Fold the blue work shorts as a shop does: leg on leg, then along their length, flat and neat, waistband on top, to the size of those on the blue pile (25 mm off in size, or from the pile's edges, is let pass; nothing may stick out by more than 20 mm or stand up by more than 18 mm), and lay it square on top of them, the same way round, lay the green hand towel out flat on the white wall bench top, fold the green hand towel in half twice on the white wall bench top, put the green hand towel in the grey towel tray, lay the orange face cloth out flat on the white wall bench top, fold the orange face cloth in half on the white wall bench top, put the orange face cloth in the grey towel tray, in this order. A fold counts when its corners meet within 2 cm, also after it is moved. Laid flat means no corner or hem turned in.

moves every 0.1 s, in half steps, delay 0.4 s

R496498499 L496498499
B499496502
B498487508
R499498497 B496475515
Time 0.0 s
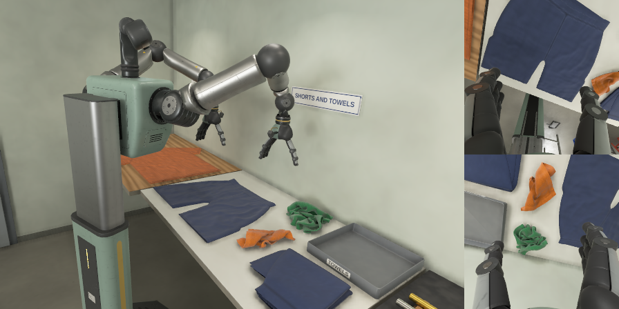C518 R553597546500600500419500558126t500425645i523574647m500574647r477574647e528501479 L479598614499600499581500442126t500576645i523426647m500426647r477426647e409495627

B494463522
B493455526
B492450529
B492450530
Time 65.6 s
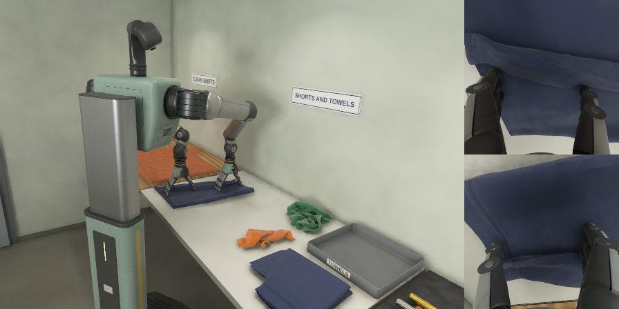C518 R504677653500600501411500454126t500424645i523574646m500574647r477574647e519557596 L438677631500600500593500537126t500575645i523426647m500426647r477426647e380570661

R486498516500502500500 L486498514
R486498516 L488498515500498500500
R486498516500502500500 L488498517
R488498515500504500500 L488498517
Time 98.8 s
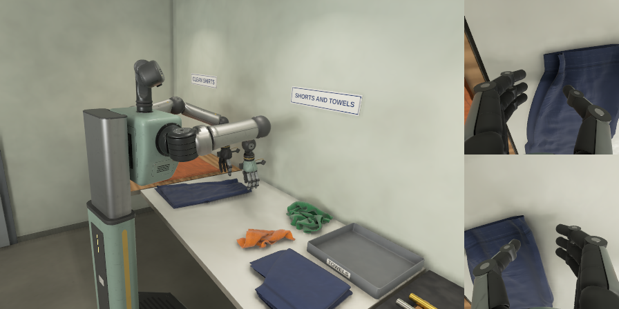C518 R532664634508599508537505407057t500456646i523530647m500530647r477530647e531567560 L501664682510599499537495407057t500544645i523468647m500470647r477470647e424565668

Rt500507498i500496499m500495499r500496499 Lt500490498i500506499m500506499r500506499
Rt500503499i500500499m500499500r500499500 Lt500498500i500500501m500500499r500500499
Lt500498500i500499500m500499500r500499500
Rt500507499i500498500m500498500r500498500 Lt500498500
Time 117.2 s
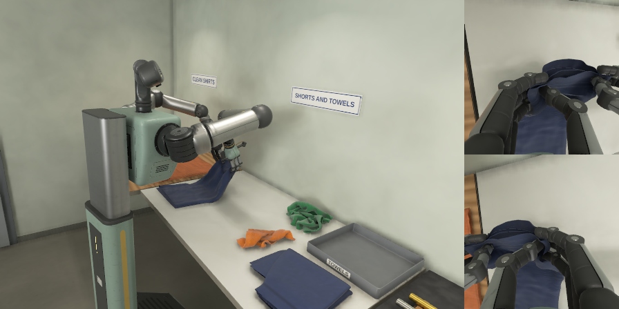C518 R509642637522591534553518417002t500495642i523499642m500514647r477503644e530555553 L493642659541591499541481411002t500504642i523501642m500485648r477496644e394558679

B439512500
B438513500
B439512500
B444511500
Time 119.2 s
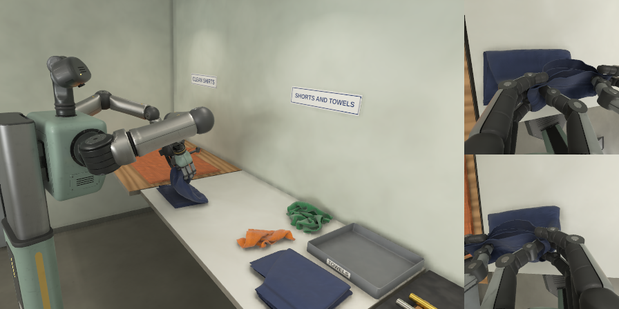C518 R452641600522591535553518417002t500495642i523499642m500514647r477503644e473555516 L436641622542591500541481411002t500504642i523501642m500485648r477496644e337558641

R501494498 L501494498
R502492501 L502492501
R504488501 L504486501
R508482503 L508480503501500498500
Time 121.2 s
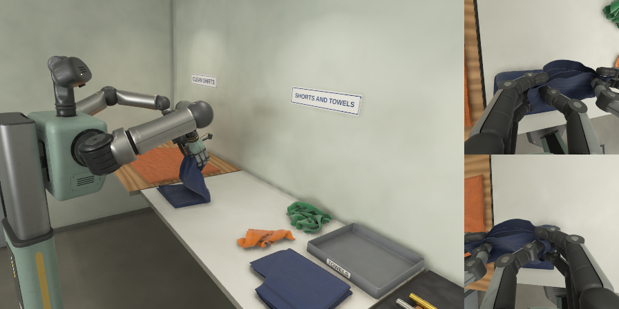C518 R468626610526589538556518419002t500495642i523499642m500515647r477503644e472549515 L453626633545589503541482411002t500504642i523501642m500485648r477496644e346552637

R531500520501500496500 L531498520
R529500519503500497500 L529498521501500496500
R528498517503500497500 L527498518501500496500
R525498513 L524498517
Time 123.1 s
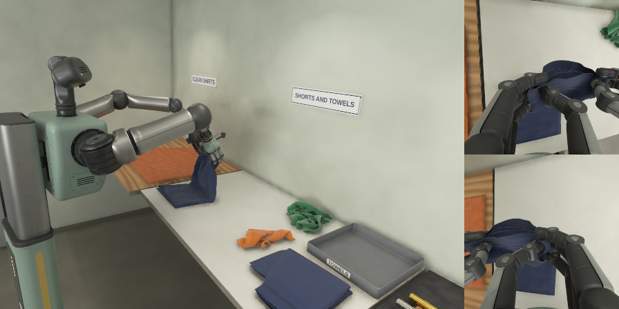C518 R486627622531586540557517420002t500495642i523499642m500514647r477503644e470552520 L470627644551586506540483410002t500504642i523501642m500485648r477496644e359555631

R485504488503500497500 L483504489501500496500
R484504486504500495500 L481506489503500497500
R478508484 L478508486503500497500
R477510481501500496500 L476508485502500494500
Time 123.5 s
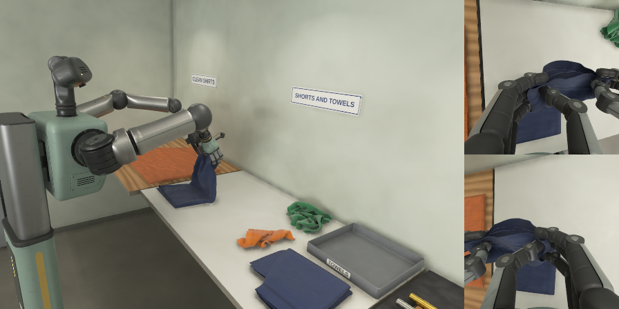C518 R484627621531586541557517420002t500495642i523499642m500514647r477503644e471552519 L469627643551586506540482410002t500504642i523501642m500485648r477496644e357556633

R473514480503500492500 L471512481503500492500
R471516479503500492500 L469516480505500493500
R470518478504500495500e503504497 L469518480504500495500
R472522477505500493500e503504499 L471522481502500494500
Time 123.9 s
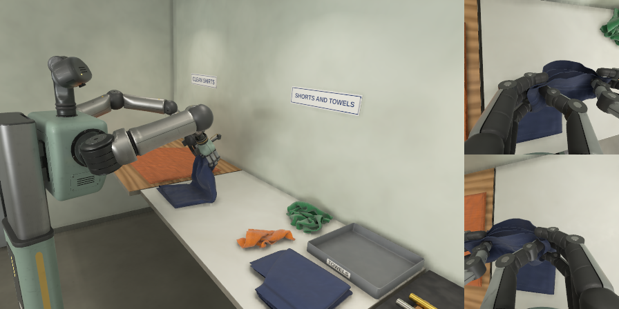C518 R480629618534584543558517420002t500495642i523499642m500514647r477503644e472553517 L465629641554584508540483410002t500504642i523501642m500485648r477496644e351557636

R472524477503500492500 L471524481503500492500
R473526480502500494500 L471526481505500493500
R473528482504500495500 L472528483504498495500
R473530480505500493500 L473530482502498494500
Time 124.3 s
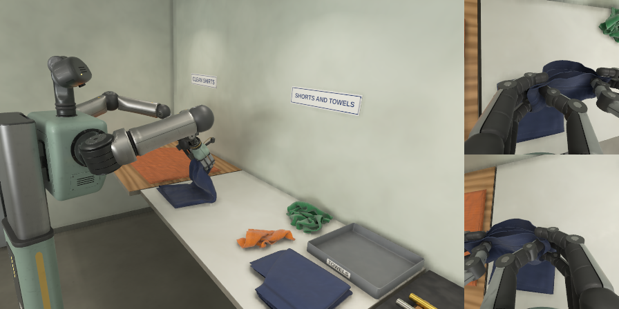C518 R475633614538581545558517421002t500495642i523499642m500514647r477503643e473553516 L459633637557581510539484409002t500504642i523501642m500485648r477496644e346558639

R475530480503500492500 L473530482505500493500
R475532482503500492500 L473532482505500493500
R473532482505500493500 L474530484505500493500e483520507
R475530480505500493500 L474530484503500492500e481516506
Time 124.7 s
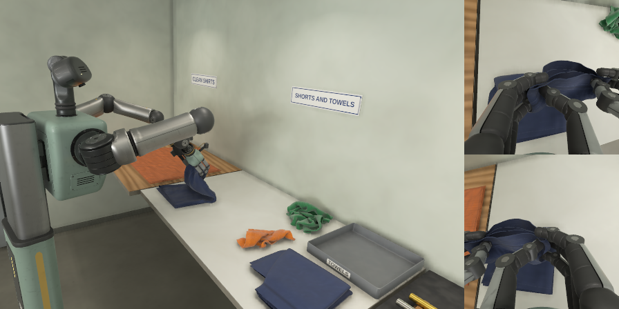C518 R469640610542577547559516421002t500495642i523499642m500514647r477503643e473556517 L453640633562578513539484409002t500504642i523501642m500485648r477496644e338563642

R475530480503498492500 L473530482503500492500e478524507
R473530480503500492500 L471530481505500493500e483524507
R473528482505500493500 L473530482505500493500e479526505
R473528482505500493500 L473528482505500493500
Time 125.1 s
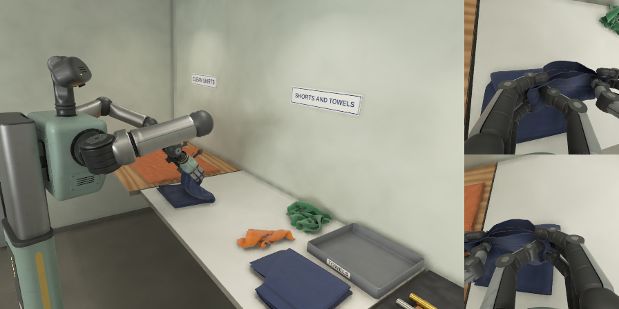C518 R464646607545574549560516421001t500495642i523499642m500514647r477502643e472558519 L448646630565575515538485409002t500504642i523501642m500485648r477496644e335567643

R473526480505500493500 L473526482505500493500
R473526480503500492500 L473526482505500493500
R473524480505500493500 L473526482505500493500
R473524480505500493500e470508536 L471526481505500493500
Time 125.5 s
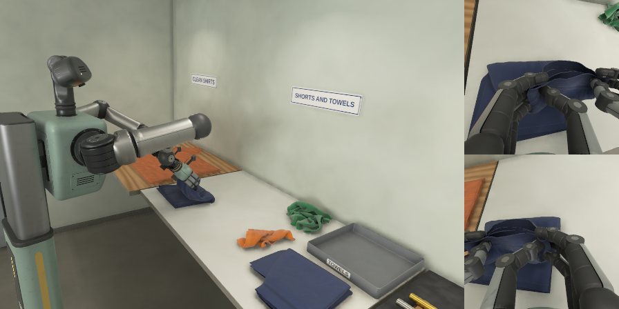C518 R458652603549570551561515422001t500495642i523499642m500514647r477502643e470562524 L443653626569571517537486408002t500504642i523501642m500485648r477496644e330571645

R473526480503500492500e458498544 L471524481505500493500
R475522482503500492500e454492545 L475522482503500492500
R476518483504500495500e449494547 L478520486502500494500
R480518484504500495500e451496542 L478520484504500495500
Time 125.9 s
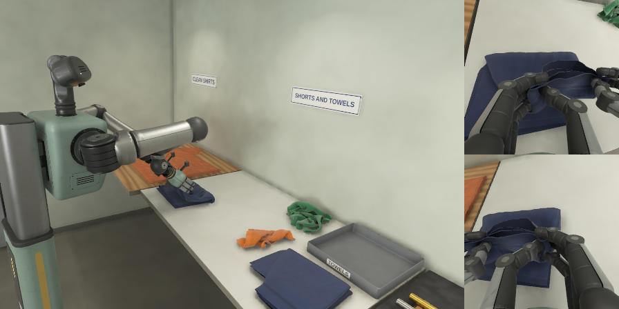C518 R453659600552566554562514423001t500495642i523499642m500514647r477502643e467567530 L437659623572566519536487408002t500504642i523501642m500485648r477496644e325577646

R484514486504500495500e458502534 L482514485504500495500m500519493
R486512486e462504529 L485512488501500496500
R487510489501502498500e466502524 L489510490501500496500i500502500
R490506492501502498500e472502520 L490508492t500483490
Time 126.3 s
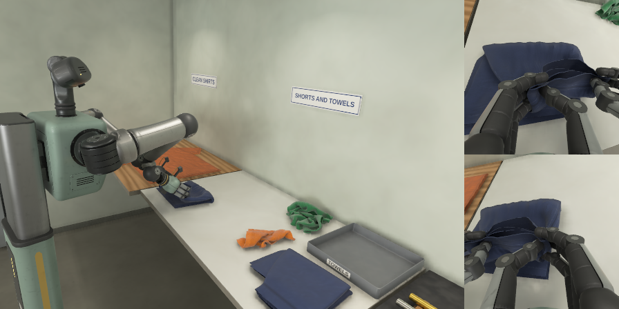C518 R447664596555562555563513423001t500495642i523499642m500514647r477502643e456565540 L432664620575563521536487407002t500504642i523501642m500485648r477496644e320583646

R494502494501500498500e478496513 L492504493m500519492
R496502492e481494510 L496502494503500499500i500502499
Lr500507497
hold
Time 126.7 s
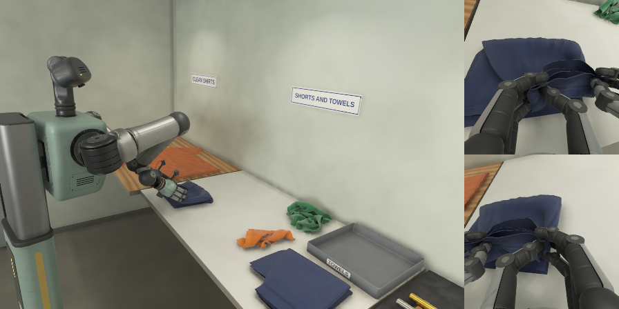C518 R444667594557560556562512423001t500495642i523499642m500515647r477502643e446566548 L429667617577560522536488407001t500504642i523501642m500485648r477496644e317587645

R499498497500500500500
hold
hold
R496502494 L497502497498502499500
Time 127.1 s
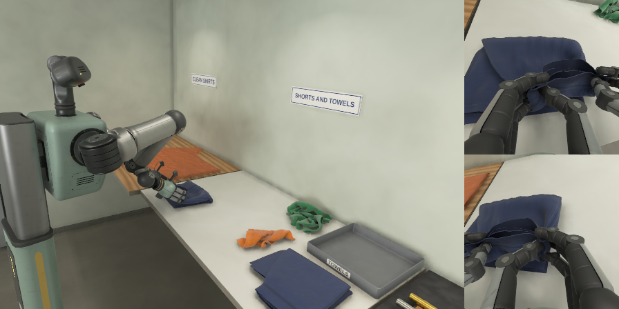C518 R444667594558559556563512423001t500495642i523499642m500515647r477502643e443564550 L428667617577559522535488407001t500504642i523502642m500485648r477497644e317588645

R495508492 L494506494
R493510491 L490508492
R493506491r500495498 L489508494
R497502490t500511494i500503501m500486495r500499499 L492504497t500490494i500497501m500515494r500503498
R502500490t500501500i500508504m500492498r500504502 L496502501t500499500i500492504m500509497r500498501
R503500491t500489503i500515505m500500499r500512503 L497500503t500511503i500485505m500502498r500490502
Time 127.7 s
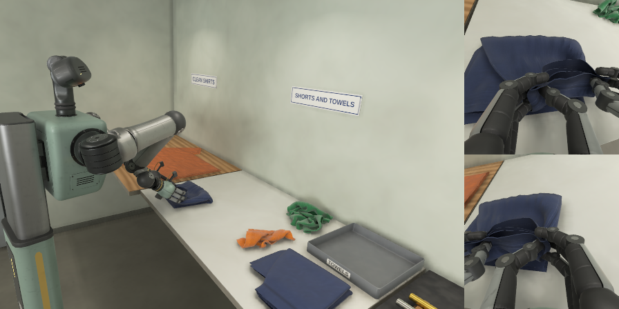C518 R443668593558559556563512423001t500495642i523499642m500515647r477502643e443566550 L428668617578559521535487407001t500504642i523502642m500485648r477497644e316588645

R506500489t500492503i500510504m500497499r500508503 L494498504t500508503i500488504m500504498r500493502
R503498491t500489502i500509502m500500499r500510502 L494498504t500511502i500487502m500501498r500491501
R502498490t500493501i500503500m500499499r500503500 L495498502t500507502i500495501m500501500r500497501
R500498489t500492501i500505500m500503500r500504500 L493498502t500506500i500496500m500496500r500496500
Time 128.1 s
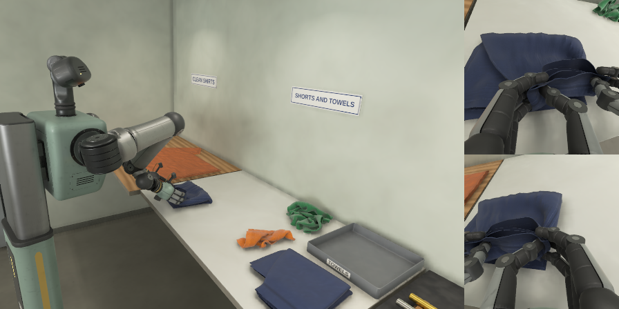C518 R442669592558559556563512423002t500494642i523501643m500514648r477504644e442567551 L426669616578559521534487407002t500505642i523500643m500485648r477496645e315589645

R500498487t500499500i500502500m500501500r500501500 L491498501t500502500i500499500m500498500r500498500
R499498485497502503500t500498500i500505500m500505500r500504500e501490498 L489496500499500504500t500503500i500496500m500495500r500495500
R498496482495502507500t500500499i500502500m500502500r500502500e505476493 L485496501497498509500t500501500i500499500m500498500r500498500
R495494479492502510500t500496499i500505500m500505500r500505500e516472485 L482494498496498511500t500504500i500496500m500495500r500496500
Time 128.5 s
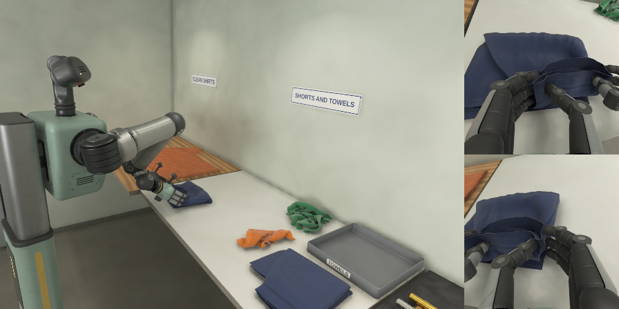C518 R443669590558559556563512423012t500483645i523513646m500513646r477514647e442567550 L425669618578559521535487407011t500516645i523485647m500487646r477486647e313589645

R492494476491502512500t500493500i500507500m500507500r500507500 L478492496495498513500t500507500i500493500m500493500r500494500
R487492470488504515500t500490500i500510500m500510500r500510500 L472490496493498519500t500509500i500490500m500490500r500490500
R484490467485504518500i500509500m500509500 L468488495490498522500t500509500i500491500m500491500r500491500
R484486469484504520500 L468486495492496523500
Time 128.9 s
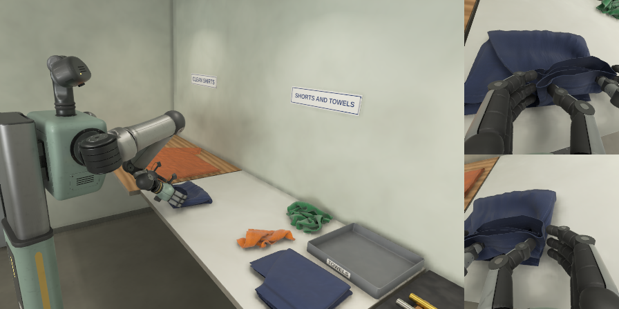C518 R443669588557562554562512422018t500481645i523517646m500517646r477517647e442564550 L422669619576562521536487407017t500519645i523483647m500484646r477483647e311587645

R488482468484504520500t500497500 L470482495492496523500
R493476472485502518500i500501500m500501500r500501500 L475474499491498524500e527448501
R496468475484502520500 L480468503490498526500e530444498
R500462481484504522500 L486462503490498526500e536444496
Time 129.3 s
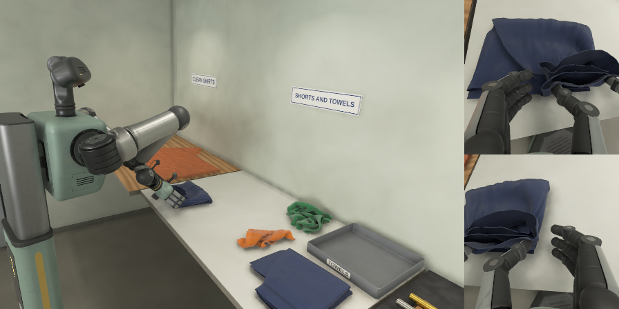C518 R440668582550572547559512420034t500473645i523525647m500525647r477526647e449558544 L416668618567572518538487409034t500526645i523475647m500475646r477475647e310581646

R501460485482504521500 L493458502491498524500
R503460492485502518500 L497458503494498523500
R502468494488502515500 L497466501495498519500
R501480496 L500478500496498511500
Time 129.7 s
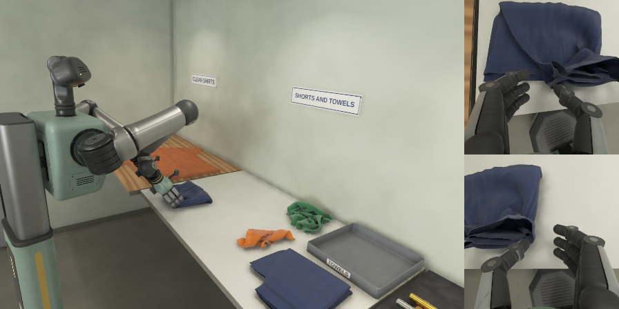C518 R438663577540584537555511417040t500471645i523528647m500528647r477528647e458551534 L410663619553584514543488410040t500530645i523472647m500472646r477472647e314570646

R501492498497500503500
hold
hold
R499500497
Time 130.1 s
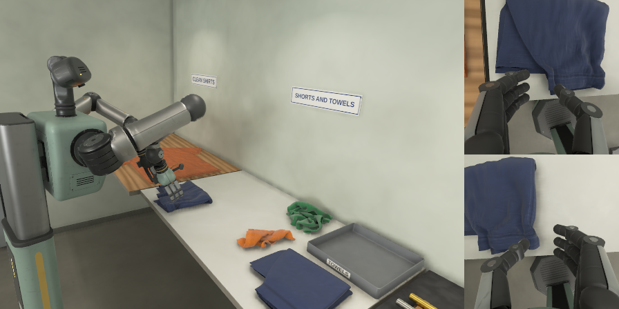C518 R438655575528592527552509415040t500471645i523528647m500528647r477528647e465544522 L408655620538592510546491412040t500530645i523472647m500472646r477472647e320561644

hold
R501500496 L503500497
R501502496 L505500498
hold
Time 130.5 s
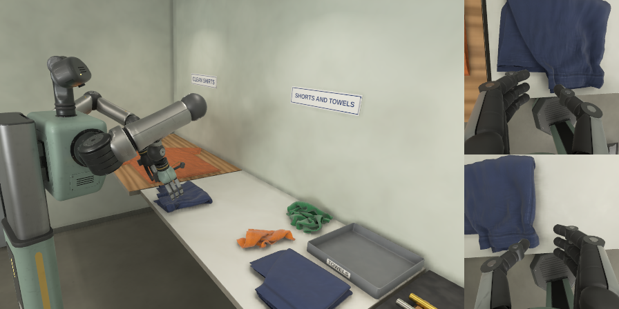C518 R438654575527593525552508415040t500471645i523528647m500528647r477528647e466544521 L408654620536593509547491412040t500530645i523472647m500472646r477472647e321560644

hold
hold
Rt500503500i500498500m500498500r500497500 L501498496t500497500i500503500m500502500r500503500
Rt500506500i500494500m500494500r500494500 L502500494501500503500t500493500i500506500m500506500r500506500
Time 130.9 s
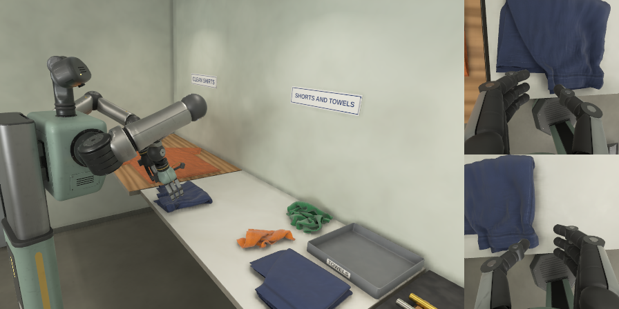C518 R438655574527593525552508415040t500471645i523528647m500528647r477528647e466544521 L409655620536593509547491412040t500530645i523472647m500472646r477472647e322560644

R501500496499500502500t500509500i500491500m500491500r500491500 L506500489501500504500t500490500i500510500m500509500r500509500
R504500495499500504500t500511500i500489500m500489500r500489500 L509500486498498506500t500488500i500511500m500511500r500511500
R504500495497498503500t500503500i500499500m500499500r500499500 L512502483499498508500t500497500i500501500m500501500r500501500
R501500496496498505500t500508498i500496499m500496499r500496499 L515504482498496510500t500492497i500504499m500504499r500504499
R502502494495500507500t500501500i500498500m500498500r500498500 L516506480498496510500t500498500i500502500m500501500r500502500
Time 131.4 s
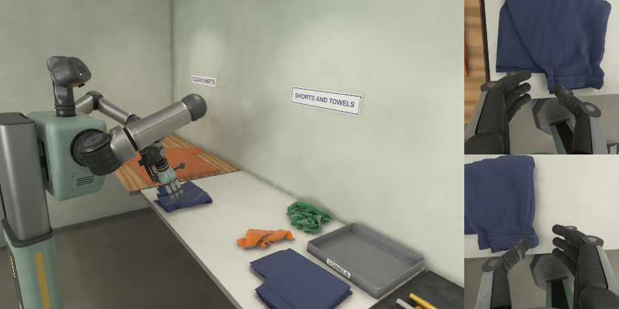C518 R438655574527593525552508415033t500474645i523525647m500525647r477524647e466544521 L409655619535593510547492412034t500526645i523475647m500475646r477476647e323560644

R504502495495500507500t500505500i500495500m500495500r500495500 L516510478498496512500t500496500i500505500m500504500r500505500
R504502495495498507500i500496500m500496500r500496500 L518512479498496512500i500504500m500504500r500504500
R504500495496498505500t500504499i500498499m500498499r500498499 L516512480498496512500t500499500i500501500m500502500r500501500
R504500495496498505500t500512495i500494498m500494498r500493498 L516512480498496512500t500491497i500505499m500504499r500505499
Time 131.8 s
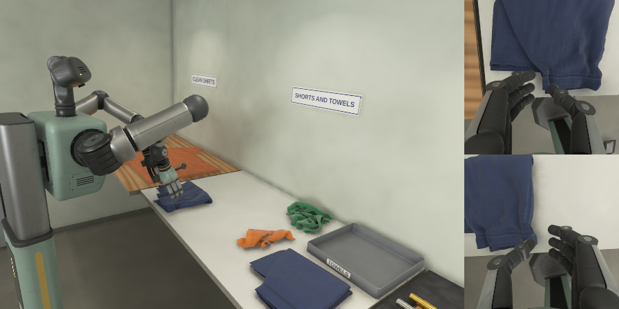C518 R439655574523595523553508415018t500482644i523518646m500518646r477517646e468545518 L413656615528596509549494413018t500517644i523483647m500482646r477483646e334558642

R503500497495498507500t500500501i500501500m500501500r500501500 L515514482498496512500t500499500i500501500m500501500r500501500
R504502495495500507500t500504499i500498500m500498500r500498500 L512516483498498512500t500498500i500502500r500501500
R504502495494500506500t500496502i500502501m500501501r500502501 L513516481498498512500t500503501i500499500m500501500
R502502494494498506500t500500501r500500501 L513518481498498512500t500502501
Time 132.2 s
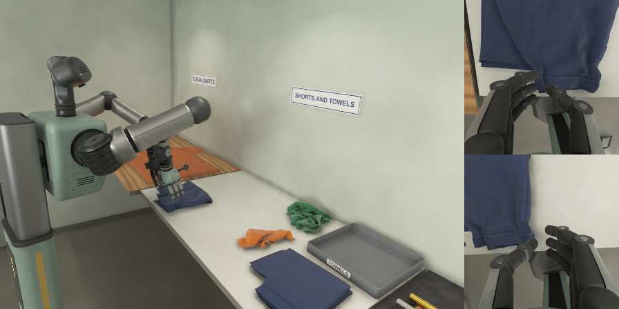C518 R440656573519596520553507416011t500485644i523514646m500514646r477514646e470546516 L416659612519598508552497415013t500516645i523486647m500485646r477486647e342558640

R501500496496498505500t500497502i500500501m500500501r500501501 L513520481497498509500m500501500
R503500497496498505500 L512524483495500507500
R503500497495498507500t500498500 L511526487495500507500e533516484
R502502494495498507500 L505528491497500508500e528514487
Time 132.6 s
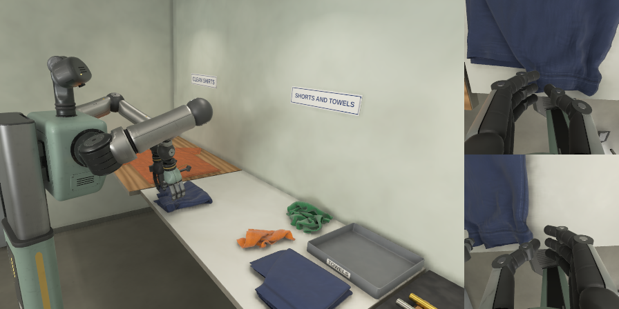C518 R441656572514598516554506416007t500488644i523513646m500513646r477512646e471547514 L419663608510599507554500416010t500513644i523487646m500486646r477487646e352560636

R501502496496500505500 L504526495499500504500
R501500496497500503500 L499526497
R501498498497500503500 L498522499
L498516499
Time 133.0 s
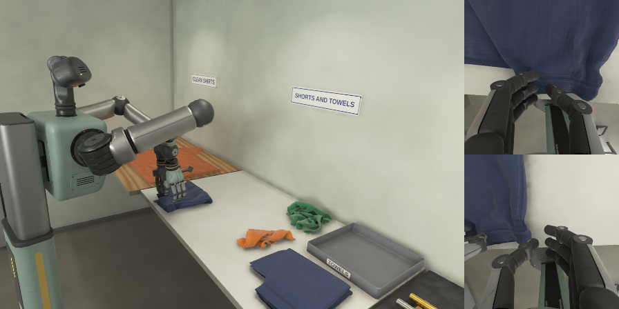C518 R442657572508599513555506417009t500486645i523513647m500513647r477513647e473548512 L422669605502600503555501416010t500515645i523487646m500487646r477487646e361564632

R499500497 L498508499
L498504499
hold
R498498499
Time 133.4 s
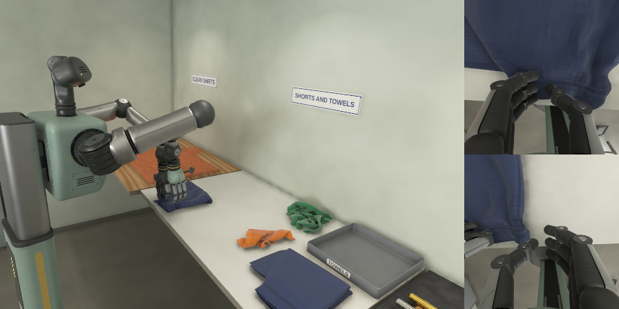C518 R442657571506599510555505417010t500486645i523513647m500513647r477513647e473548511 L422674604502600503555501416010t500515645i523487646m500487646r477487646e363567632

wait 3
R497498501 L496498499
R497496501 L496498501
hold
hold
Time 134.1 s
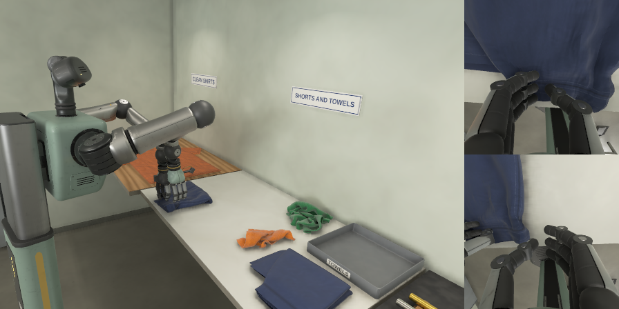C518 R442657571506599510555505417010t500486645i523513647m500513647r477513647e473548511 L422675605502600503555501416010t500515645i523487646m500487646r477487646e363567632

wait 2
L498502499
L498504499
L498504499
L498504499
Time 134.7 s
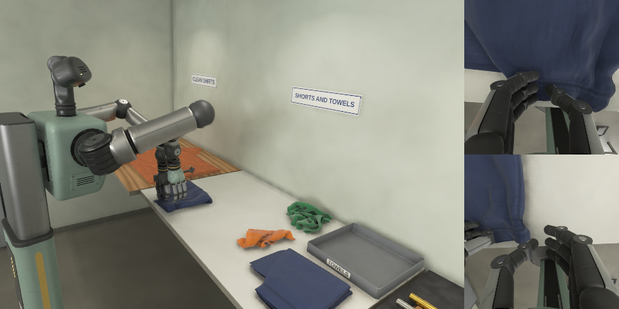C518 R442657571506599510555505417010t500486645i523513647m500513647r477513647e473548511 L422675605502600503555501416010t500515645i523487646m500487646r477487646e362567632

L498504499
L498504499
L498504499
L498504499
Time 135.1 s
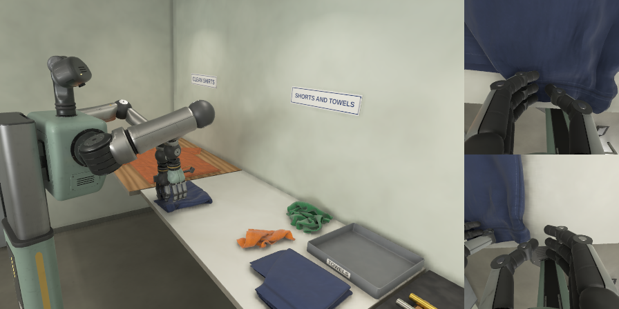C518 R442657572506599510555505417010t500486645i523513647m500513647r477513647e473548511 L422676605502600503555501416010t500515645i523487646m500487646r477487646e363568632

Li500500501
Lm500500501
L498504499
hold
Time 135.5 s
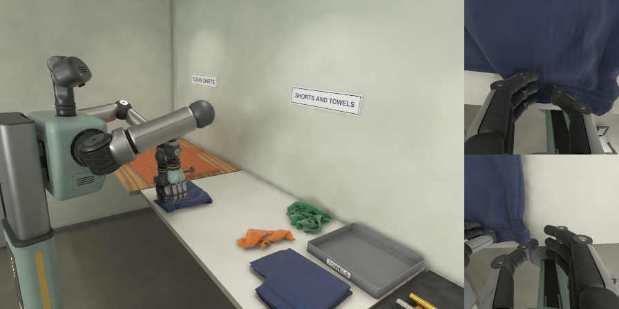C518 R442657571506599510555505417010t500486645i523513647m500513647r477513647e473548511 L422677605502600503555501416010t500515645i523487646m500487646r477487646e363569632

hold
Lr500499501
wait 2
Lt500503500i500497501m500497500r500497501
L497504501501500503500i500496500r500496500
L495504502t500504500i500495500m500496500r500495500
L494504504502500501500t500506500i500493500m500494500r500494500
L494502504502500501500i500493501r500494500
L494502504t500508501i500490502m500492501r500492501
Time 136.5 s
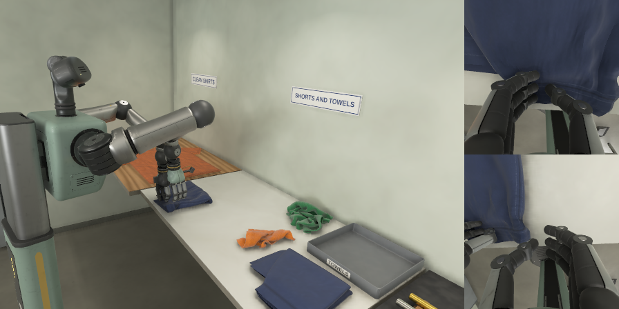C518 R442657571506599510555505417010t500486645i523513647m500513647r477513647e473548511 L422677605502600503555502416012t500515645i523487646m500486646r477487647e363569632

L494504504t500508501i500491502m500493501r500492501
L494504506t500509501i500489502m500492501r500491501
L494504506t500510500i500490501m500492500r500491500
L494504504t500510501i500489501m500492500r500492501
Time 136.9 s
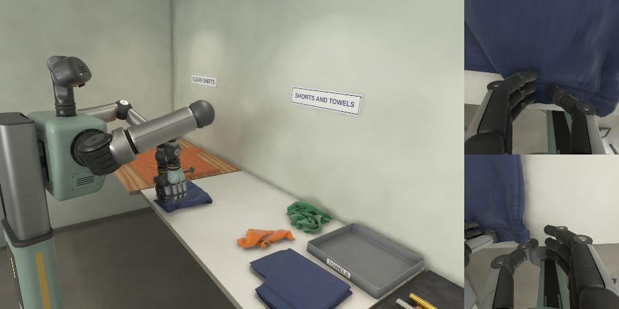C518 R442657571506599510555505417010t500486645i523513647m500513647r477513647e473548511 L421677606501600504554503416019t500518644i523484646m500482646r477483646e363568632

L494504504t500510501i500489501m500492500r500492501
L494504504t500510501i500490501m500493500r500493501
L494504504t500511500i500489500m500493500r500492500
L494502504
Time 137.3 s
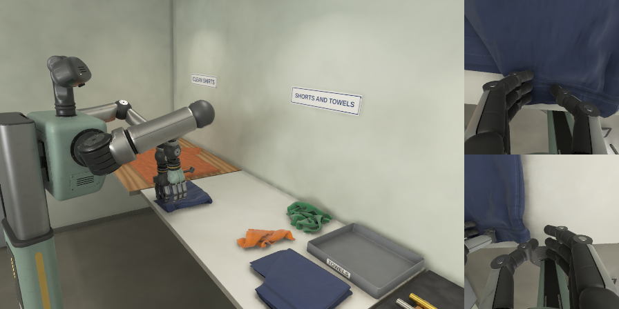C518 R442657571506599510555505417010t500486645i523513647m500513647r477513647e473548511 L420677607501600504554503416033t500525644i523476646m500475646r477474646e362568632

Lt500511500i500489500m500493500r500493499
L497504503t500506501i500494501m500496501r500497500
L497504503t500505501i500495501m500497500r500498500
L495502502t500501501i500499501m500500501
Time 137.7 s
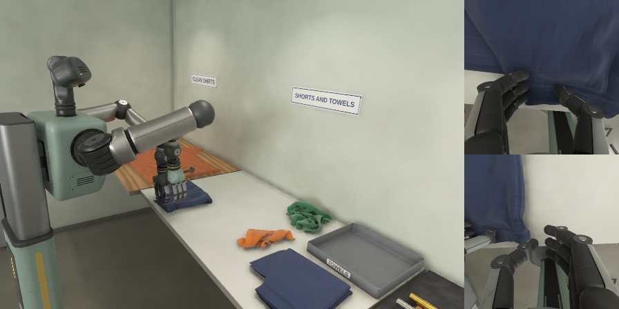C518 R442657571506599510555505417010t500486645i523513647m500513647r477513647e473548511 L420677608501600505555503416046t500532644i523469646m500468646r477467647e361568633

L494504504
L494504504r500501500
L494504504t500503500i500497500m500498499r500499500
L494504506i500496500m500497499
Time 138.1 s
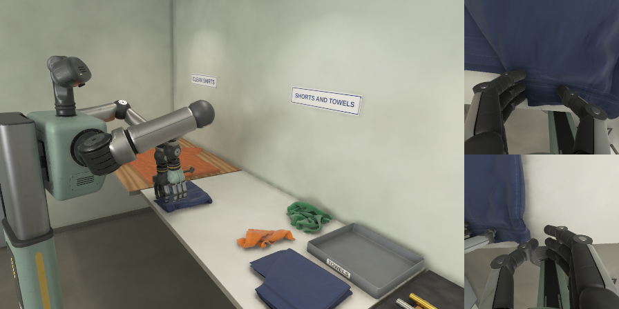C518 R442657571506599510555505417010t500486645i523513647m500513647r477513647e473548511 L419677609501600505555503416053t500535644i523466646m500465646r477464646e361568633

Lt500504501i500495501m500497500
Li500494501r500498501
Lt500503501i500494501
Lr500498500
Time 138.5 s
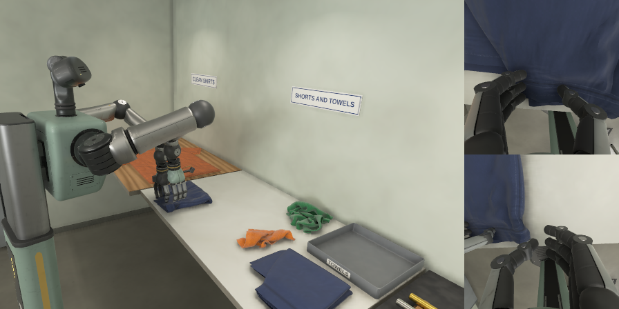C518 R442657571506599510555505417010t500486645i523513647m500513647r477513647e473548511 L419677609502600504554503416054t500536644i523467646m500465646r477465646e360568634

Li500495501r500498500
Li500495501
hold
hold
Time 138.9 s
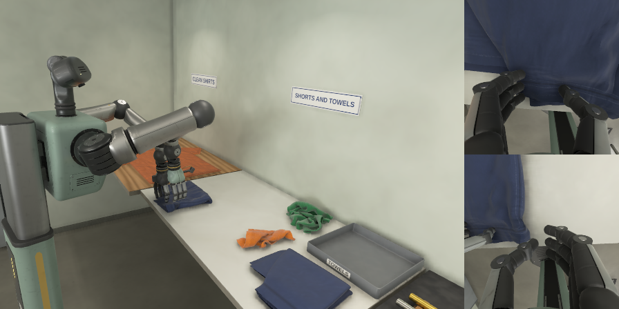C518 R442657571506599510555505417010t500486645i523513647m500513647r477513647e473548511 L418677610502600504554503416058t500538645i523464646m500463647r477464647e360568634

Li500497500
Lt500503500
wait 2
L496506501t500505500i500495500m500498500r500497500
L495504502r500496500
L495504502t500507501i500493500m500497500r500495500
L495504502t500507501i500493500m500497500
L495504502t500508501i500493500m500497500
L495504502t500509500i500493500m500497500
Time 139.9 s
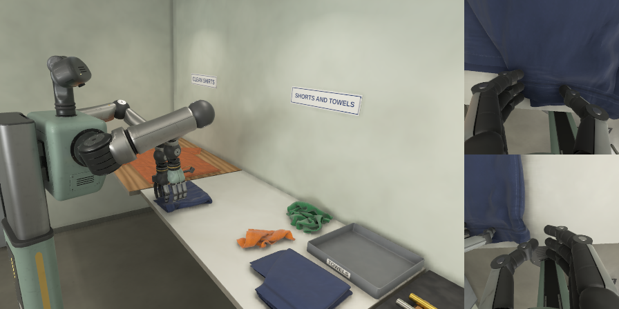C518 R442657571506599510555505417010t500486645i523513647m500513647r477513647e473548511 L418677610502600504555503416060t500539645i523462647m500462647r477462647e360568634

L495504502i500494500r500499500
Lm500498500
hold
L499502497t500499500i500501500m500502500r500501500
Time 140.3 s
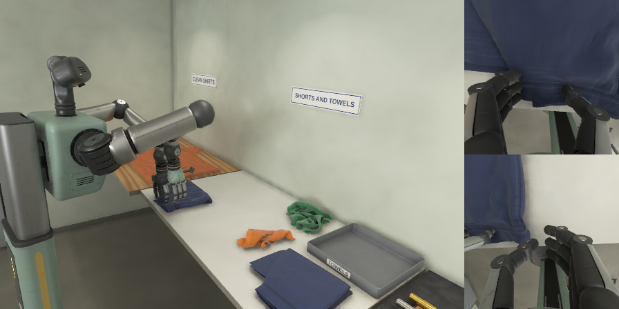C518 R442657571506599510555505417010t500486645i523513647m500513647r477513647e473548511 L418677611502600504555503416067t500543645i523457646m500459647r477458647e359568634

Lt500494500i500505500m500504500r500503500
Lt500490500i500507500m500506500r500505500
Lt500490500r500505500
Lt500493500i500504500m500504500
Li500504500m500503500r500503500
